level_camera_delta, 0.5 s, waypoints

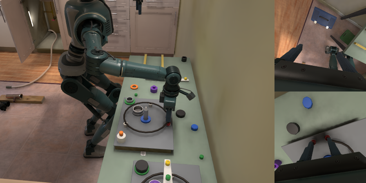R 141 664 729, 1 100 0, -20 0 -98, 45. L 10 491 1728, 0 100 0, 16 0 -99, 110. Base. Camera 741, 0 59 81, 100 0 0

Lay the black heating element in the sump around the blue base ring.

R499504499500500501501 L501500499500500500500 B500500500
